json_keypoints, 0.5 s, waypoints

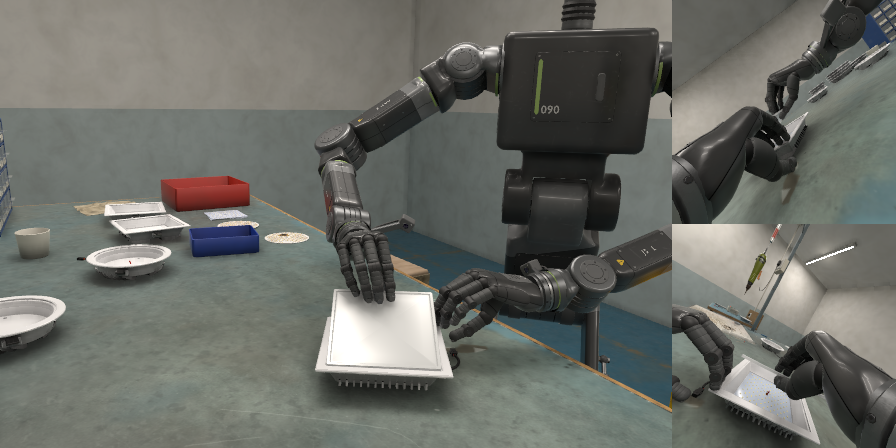R 562 -266 90, 61 41 -68, 66 20 72, 3, tips 14 36 124, 21 52 125, 4 54 124, -12 54 120, -27 53 109. L 507 -180 36, 35 -63 -69, -33 61 -72, 27, tips 15 -26 124, 21 -68 125, 4 -69 125, -12 -68 122, -28 -70 109. Camera 1283 -105 363, -93 -31 -22, -32 95 1
{"right": {"points": [488.5, -315.4, 171.7, 554.3, -268.4, 82.3, 569.3, -263.8, 98.6], "thumb": [14.4, 35.7, 124.2], "index": [20.8, 52.3, 125.1], "middle": [3.6, 54.4, 124.4], "ring": [-11.7, 54.1, 120.4], "little": [-27.0, 53.3, 108.7]}, "left": {"points": [464.9, -103.8, 118.9, 499.1, -165.2, 18.8, 514.8, -194.0, 52.9], "thumb": [15.0, -26.0, 124.3], "index": [20.9, -67.9, 125.4], "middle": [4.0, -68.6, 125.2], "ring": [-12.4, -68.2, 121.6], "little": [-27.6, -70.0, 109.3]}}

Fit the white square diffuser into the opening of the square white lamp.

{"right": {"points": [497.6, -315.2, 165.9, 543.1, -272.9, 62.3, 565.4, -266.4, 78.6], "thumb": [14.7, 32.2, 123.7], "index": [20.0, 57.9, 125.0], "middle": [3.5, 59.7, 124.6], "ring": [-11.8, 58.5, 120.7], "little": [-26.9, 57.9, 108.7]}, "left": {"points": [465.4, -103.8, 118.1, 499.7, -165.6, 18.6, 514.8, -193.1, 51.1], "thumb": [15.2, -26.1, 124.4], "index": [20.9, -67.6, 125.5], "middle": [4.0, -65.6, 125.2], "little": [-27.6, -69.9, 109.3]}}
